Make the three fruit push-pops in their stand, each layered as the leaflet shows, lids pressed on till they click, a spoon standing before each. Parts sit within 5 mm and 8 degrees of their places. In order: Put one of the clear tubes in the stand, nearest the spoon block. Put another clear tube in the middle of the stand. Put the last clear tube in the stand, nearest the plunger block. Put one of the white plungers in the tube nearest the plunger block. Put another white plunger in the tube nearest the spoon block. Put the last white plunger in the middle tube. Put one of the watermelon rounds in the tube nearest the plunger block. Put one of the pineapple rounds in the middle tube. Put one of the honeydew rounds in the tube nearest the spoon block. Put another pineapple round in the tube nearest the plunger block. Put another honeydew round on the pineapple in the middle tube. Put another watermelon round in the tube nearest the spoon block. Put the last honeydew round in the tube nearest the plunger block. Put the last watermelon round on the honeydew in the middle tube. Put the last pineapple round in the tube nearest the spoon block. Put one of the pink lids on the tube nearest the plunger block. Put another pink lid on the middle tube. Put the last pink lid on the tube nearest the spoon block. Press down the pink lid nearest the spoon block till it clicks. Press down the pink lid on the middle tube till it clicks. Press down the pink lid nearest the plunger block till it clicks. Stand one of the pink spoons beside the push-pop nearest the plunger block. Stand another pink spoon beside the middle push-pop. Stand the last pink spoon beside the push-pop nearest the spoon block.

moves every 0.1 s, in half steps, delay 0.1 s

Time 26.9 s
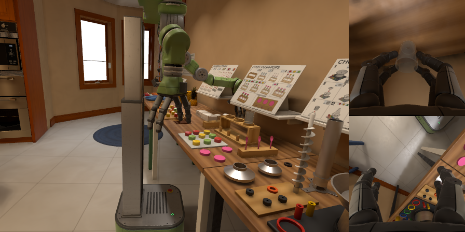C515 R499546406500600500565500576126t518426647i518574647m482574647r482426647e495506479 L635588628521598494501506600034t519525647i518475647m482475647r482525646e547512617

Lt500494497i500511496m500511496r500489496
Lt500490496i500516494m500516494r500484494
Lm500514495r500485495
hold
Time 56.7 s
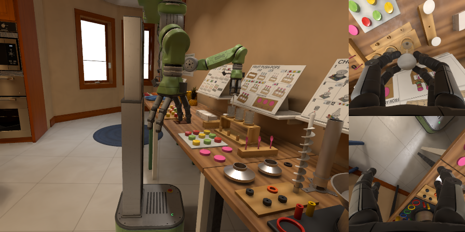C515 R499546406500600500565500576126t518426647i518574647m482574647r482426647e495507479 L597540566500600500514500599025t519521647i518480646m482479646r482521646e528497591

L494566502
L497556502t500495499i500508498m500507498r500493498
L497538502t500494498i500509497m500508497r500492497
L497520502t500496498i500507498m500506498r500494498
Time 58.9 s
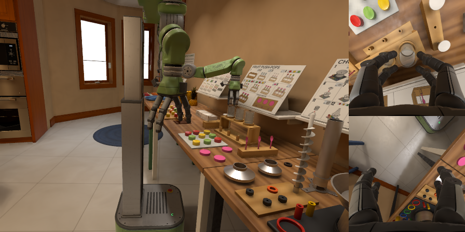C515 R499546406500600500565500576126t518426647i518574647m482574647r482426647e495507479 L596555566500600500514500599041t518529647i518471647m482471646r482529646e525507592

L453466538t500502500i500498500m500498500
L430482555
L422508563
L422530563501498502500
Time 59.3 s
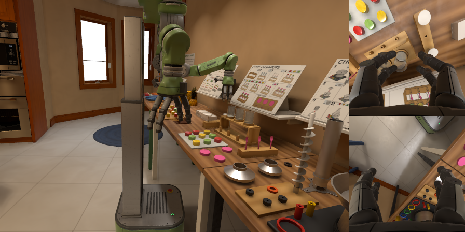C515 R499546406500600500565500576126t518426647i518574647m482574647r482426647e495507479 L586549575501600499514500599046t518531647i518469647m482469646r482530646e516507596

L425550558e420526531
L434560552e424524526
L444568546
L455566537
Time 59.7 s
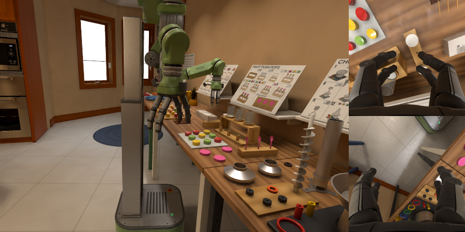C515 R498546406500600500565500576126t518426647i518574647m482574647r482426647e495507479 L571560586501600500513500599046t518531647i518469647m482469646r482530646e498512603

L470552524
L484538513500498500500
L493524507
L496514505
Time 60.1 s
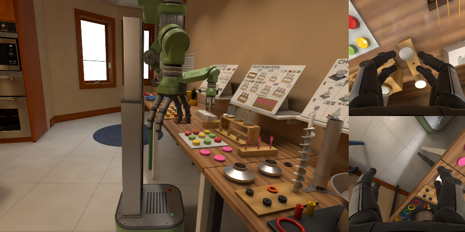C515 R498546406500600500565500576126t518426647i518574647m482574647r482426647e495507479 L565571591500600500512500599046t518531647i518469647m482469646r482530646e490517605

L499506503
hold
L498500501
hold
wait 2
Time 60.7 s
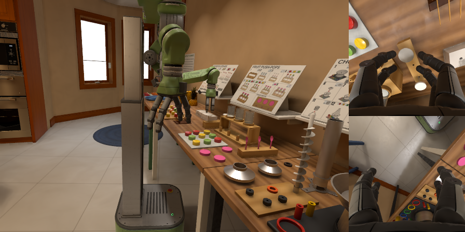C515 R498546406500600500565500576126t518426647i518574647m482574647r482426647e495507479 L565572591500600500512500599046t518531647i518469647m482469646r482530646e490518605

L498522501
L498544501t500498500i500502500m500502500r500498500
L499542503t500496499i500505499m500504499r500495499
L499526503t500498500i500502500m500502500r500498500
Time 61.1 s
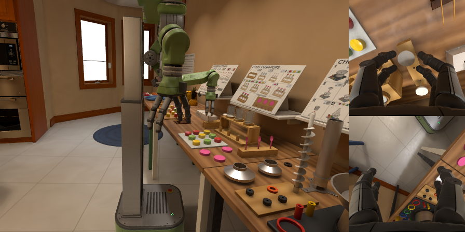C515 R498546406500600500565500576126t518426647i518574647m482574647r482426647e495507479 L565578591500600500512500599044t518530647i518470647m482470646r482530646e490520605

L499512503t500497500i500504500m500504500r500497500
Lt500501501i500499501m500500501r500501501
Lt500501500i500499500
Lt500497500i500503500m500502500r500498500
Lt500494500i500505500m500505500r500495500
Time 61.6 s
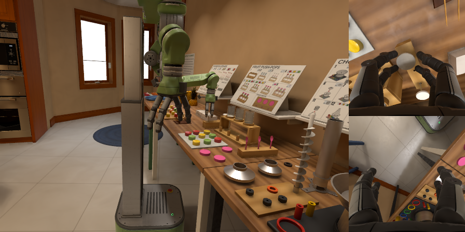C515 R498546406500600500565500576126t518426647i518574647m482574647r482426647e495507479 L565581591500600500512500599040t518528647i518472647m482472647r482528647e489521605

Lt500493500i500507500m500505500r500495500
Lt500495500m500505500r500495500
Lt500495500i500505500m500505500r500495500
Lt500499500i500501500m500501500r500495500
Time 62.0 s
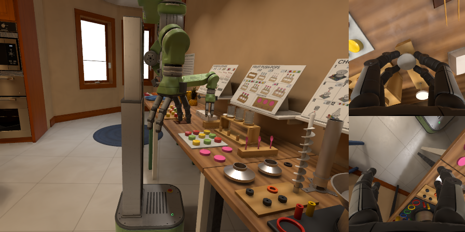C515 R498546406500600500565500576126t518426647i518574647m482574647r482426647e495507479 L565581591500600500512500599028t518522647i518478647m482477647r482523647e489521605

Lt500496498i500505498m500505498r500496498
Lt500493497i500510496m500510496r500491496
Lt500494498i500510497m500510497r500493497
Lt500496498i500507498m500507498r500494498
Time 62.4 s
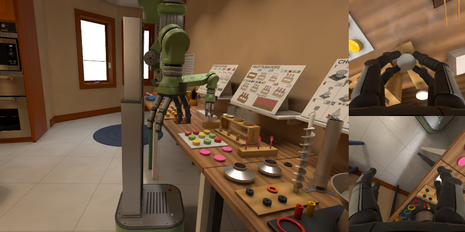C515 R498546406500600500565500576126t518426647i518574647m482574647r482426647e495507479 L565581591500600500512500599024t518520646i518480646m482479646r482521646e489521605

Lt500496499
Lr500494499
hold
L498496501
L498480501
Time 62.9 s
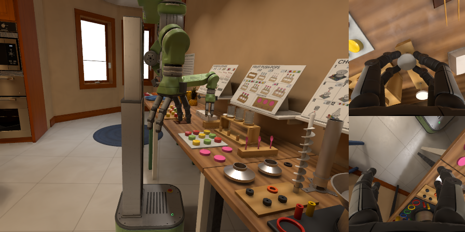C515 R498546406500600500565500576126t518426647i518574647m482574647r482426647e495507479 L565581591500600500512500599025t519520646i518480646m482479646r482521646e489521605

L499460503
L499442503
L502428499
L509422485t500494498i500507498m500508498r500492497
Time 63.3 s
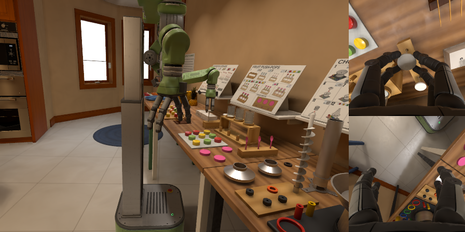C515 R498546406500600500565500576126t518426647i518574647m482574647r482426647e495507479 L565571591501600500512500599025t519520646i518480646m482479646r482521647e489519605

L522422467t500493498i500509498m500509498r500491497
L537426450
L546430439i500509497
L551436431
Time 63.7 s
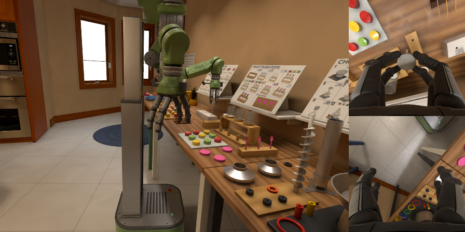C515 R498546406500600500565500576126t518426647i518574647m482574647r482426647e495507479 L571554582500600500512500599024t519519646i518480646m482479646r482521646e497512603

L551440429m500510497
L553442427
L555444426
L555446426e571452454
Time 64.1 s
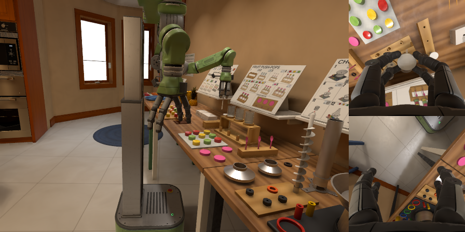C515 R499546406500600500565500576126t518426647i518574647m482574647r482426647e495507479 L583541566500600501512499599023t519519646i518480646m482479646r482521646e513503595

L555450424
L557454423
L559458421
Re499502498 L560466420e565448446
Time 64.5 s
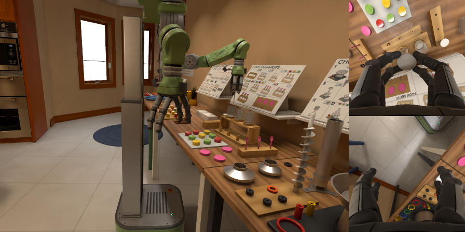C515 R499546406500600500565500576126t518426647i518574647m482574647r482426647e495507479 L596531549499600501512499599023t519519646i518480646m482479646r482521646e529492584

L559476419
L557494423
L553512430
L536524453
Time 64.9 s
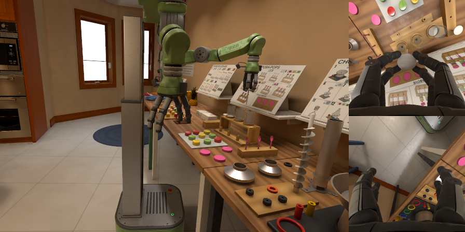C515 R499546406500600500565500576126t518426647i518574647m482574647r482426647e495507479 L609528531499600501512499599023t519519646i518480646m482479646r482521646e543481571

L519528478
L506526494
L500516500
L499506503
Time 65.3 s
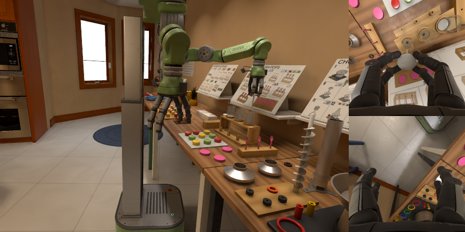C515 R499546406500600500565500576126t518426647i518574647m482574647r482426647e495507479 L613533526500600500512500599023t519519646i518480646m482479646r482521646e548480566

hold
hold
hold
L497500502
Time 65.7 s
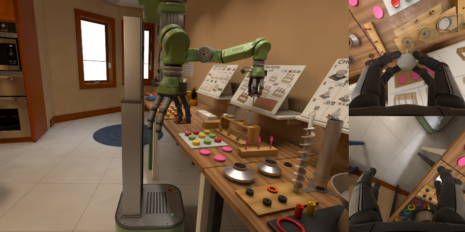C515 R499546406500600500565500576126t518426647i518574647m482574647r482426647e495507479 L613534526500600500512500599023t519519646i518480646m482479646r482521646e548481567

hold
hold
Lt499494498i501509497m501509497r501491497
L495510503i501509497m501509497r501491497
L492530505i501509497m501509497r501491497
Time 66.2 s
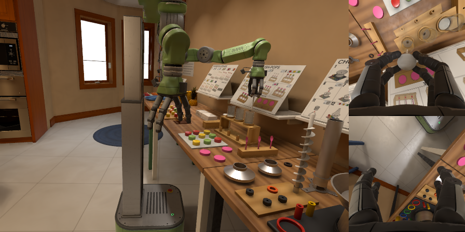C515 R499546406500600500565500576126t518426647i518574647m482574647r482426647e495507479 L613534526500600500512500599023t519519646i518480646m482479646r482521646e548482567

L491550508497500499500i501509497m501510497r501491497
L491564508i501509497m501510497r501491497
L492568505i501509497m501510497r501491497
L495562503i501509497m501510497r501491497
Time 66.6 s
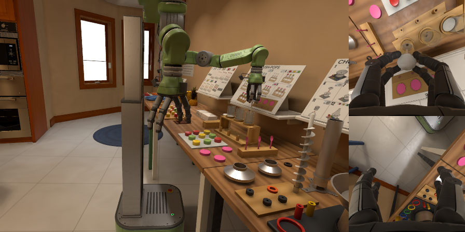C515 R499546406500600500565500576126t518426647i518574647m482574647r482426647e495507479 L612544526500600499512501599023t519519646i518480646m482479646r482521646e546489568

L497546502i501508497m501510497r501491497e502528499
L498528501i501508498m501510497r501491498e502522499
L497514502i501508498m501510497r501491498e502510499
Li501509497m501510497r501491497e502500499
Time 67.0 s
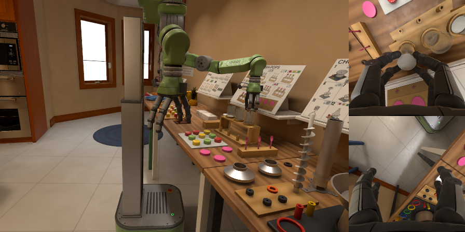C515 R499546406500600500565500576126t518426647i518574647m482574647r482426647e495508479 L612555527500600499512501599023t519519646i518480646m482479646r482521646e546495568

L498500504i501509497m501510497r501491497
Li501509497m501510497r501491497
Li501509497m501510497r501491497
L497500502t500497499i501504499m501505499r501495499
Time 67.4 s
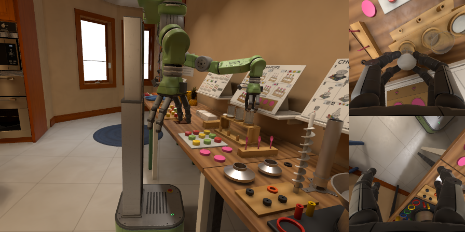C515 R499546406500600500565500576126t518426647i518574647m482574647r482426647e495508479 L612555527500600499512501599023t519519646i518480646m482479646r482521646e546495568

Lt500499500i500501500m500501500r500499500
Lt500501500i500499500m500499500r500501500
Lt500502500i500499500m500499500r500502500
Lt500502500i500498500m500498500r500502500
Lt500503500i500497500m500497500r500503500
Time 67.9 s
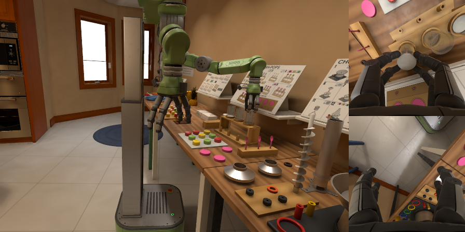C515 R499546406500600500565500576126t518426647i518574647m482574647r482426647e495508479 L612556527500600499512501599027t519521647i518478647m482477647r482522647e546495568

Lt500507500i500493500m500493500r500506500
Lm500495500
hold
hold
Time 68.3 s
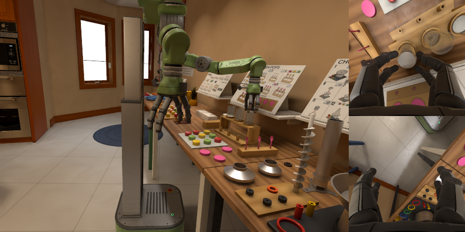C515 R499546406500600500565500576126t518426647i518574647m482574647r482426647e495508479 L612556527500600499512501599039t519528647i518473647m482472647r482528647e546495568

hold
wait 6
L497504502
L497510502
L498508501
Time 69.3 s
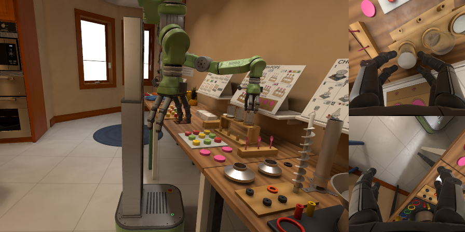C515 R499546406500600500565500576126t518426647i518574647m482574647r482426647e495508479 L612557527500600499512501599042t519529647i518471647m482471647r482529647e546495568

hold
hold
Lt500497500i500503500m500503500r500497500
Lt500491500i500508500m500509500r500491500
Lt500488500i500512500m500513500r500488500
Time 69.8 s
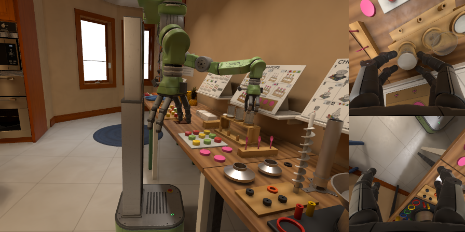C515 R499546406500600500565500576126t518426647i518574647m482574647r482426647e495508479 L612557526500600499512501599039t519527647i518472647m482473647r482528647e546495568

Lt500499499i500502499m500502499r500498499
Lt500497498i500506498m500505498r500496498
Lt500495497i500508496m500507496r500494497
Lt500497499i500504499m500504499r500497499
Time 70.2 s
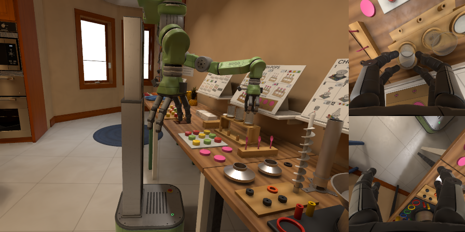C515 R499546406500600500565500576126t518426647i518574647m482574647r482426647e495508479 L612557527500600499512501599032t519524646i518476646m482477646r482523646e546495568

Lt500499500i500501500m500501500r500499500
Lt500501501i500498501m500498501r500501501
Lt500502501i500498501m500497501r500502501
Lt500502500i500497500m500497500r500503500
